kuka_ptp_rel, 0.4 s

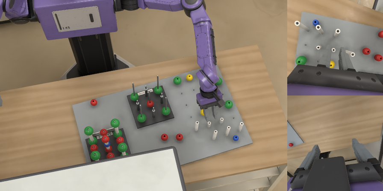R joints 156 -3 -23 77 42 -98 8, 528 -363 1089, 0 0 -100, 0 -100 0, 94. L joints 122 65 50 76 79 71 -2, 623 508 906, 41 7 -91, 17 -98 0, 25. Torso joints 649. Base. Camera 1349 202 2542, -47 2 -88, 13 99 -4

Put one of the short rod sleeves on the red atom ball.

L: PTP_REL {A1 -2.24, A2 0.14, A3 -0.23, A4 0.18, A5 0.44, A6 -2.97, A7 1.42}
